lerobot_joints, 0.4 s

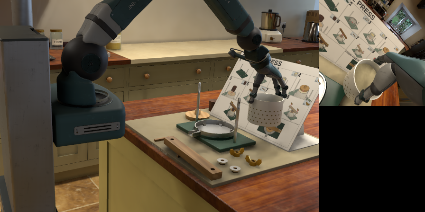R joints 1 34 99 10 0, 680 10 179, 0 0 -100, 100 -1 0, 96, tips 17 -14 122, 22 108 123, 4 105 124. Torso joints 780. Base. Camera -203 -934 530, 43 85 -30, 90 -44 4
{"j1.pos": 0.5, "j2.pos": 34.2, "j3.pos": 98.9, "j4.pos": 10.1, "j5.pos": 0.0, "grip.pos": 100, "thumb_x.pos": 16.9, "thumb_y.pos": -13.9, "thumb_z.pos": 122.2, "index_x.pos": 21.9, "index_y.pos": 107.8, "index_z.pos": 123.0, "middle_x.pos": 3.5, "middle_y.pos": 105.0, "middle_z.pos": 124.4, "t1.pos": 780.4, "forward.pos": 0.0, "left.pos": 0.0, "turn_left.pos": 0.0}

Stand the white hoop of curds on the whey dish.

{"j1.pos": -7.5, "j2.pos": 29.5, "j3.pos": 105.5, "j4.pos": 8.4, "j5.pos": 0.1, "grip.pos": 94, "thumb_x.pos": 14.2, "thumb_y.pos": 3.5, "thumb_z.pos": 124.7, "index_x.pos": 21.4, "index_y.pos": 97.1, "index_z.pos": 126.0, "middle_x.pos": 4.4, "middle_y.pos": 82.3, "middle_z.pos": 124.3, "t1.pos": 780.6, "forward.pos": 0.0, "left.pos": 0.0, "turn_left.pos": 0.0}
